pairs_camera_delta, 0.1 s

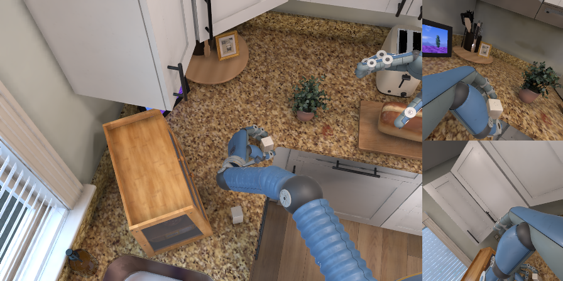R 466 -129 1124, -88 47 7, -42 -84 33, 154, tips 26 -17 196, 37 167 199, 7 168 200, -22 168 194. L 223 16 1696, 74 4 67, 39 79 -47, 62, tips 27 -31 198, 42 -118 200, 11 -119 200, -18 -65 107. Camera 1542, -5 -50 -87

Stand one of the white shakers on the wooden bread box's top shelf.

R: position x=+0 y=+0 z=+0 rotation rx=+0.1 ry=+0.0 rz=+0.0 | L: position x=+0 y=+0 z=+0 grip=-6 thumb thumb_x=+0 thumb_y=-5 thumb_z=+1 index index_x=+0 index_y=+6 index_z=+0 middle middle_x=+0 middle_y=+5 middle_z=+0 ring ring_x=+0 ring_y=+0 ring_z=+0
